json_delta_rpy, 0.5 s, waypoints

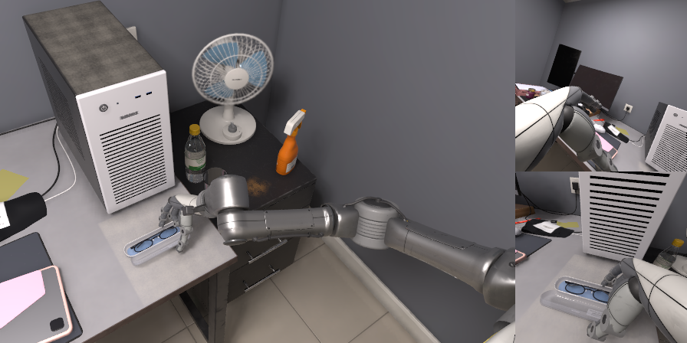R 727 155 24, -7 45 -89, 99 -4 -10, 49, tips 11 6 134, 17 97 136, 7 47 80, -11 43 72. L 410 431 288, 82 -38 -43, -54 -77 -34, 104, tips 9 10 133, 25 -112 135, 7 -113 135, -11 -113 131. Camera 158 397 913, 52 -45 -73, -58 -81 9

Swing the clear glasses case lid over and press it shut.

{"right": {"position": {"x": 0.2, "y": 0.3, "z": -0.9}, "rotation": {"roll": 0.0, "pitch": -0.1, "yaw": 0.0}, "grip": 0.14, "thumb": {"thumb_x": 1.2, "thumb_y": 16.5, "thumb_z": -1.0}, "index": {"index_x": 0.7, "index_y": -17.7, "index_z": -0.5}, "middle": {"middle_x": 0.0, "middle_y": 0.1, "middle_z": -6.5}, "ring": {"ring_x": 0.0, "ring_y": 0.1, "ring_z": -5.8}}, "left": {"position": {"x": -0.2, "y": -0.7, "z": 0.4}}}
